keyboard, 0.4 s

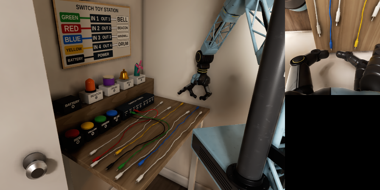R 369 452 1135, -2 100 6, -77 -5 64, 19, tips 0 -22 158, 30 125 157, 0 20 161, -30 124 157. Base. Camera 528, 0 35 94, 100 0 0

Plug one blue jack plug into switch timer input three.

> f35 s1 q4
